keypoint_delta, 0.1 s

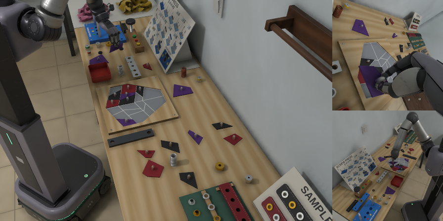R -243 804 1314, 0 100 0, 69 0 -73, 1, tips 13 30 105, 13 51 106, 5 36 58, -8 35 51. Base. Camera 1002, -1 68 73, 100 1 0

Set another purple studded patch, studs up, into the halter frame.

R500500500503500497497500503t501504499i500496499m500500500r500500500 B455485499
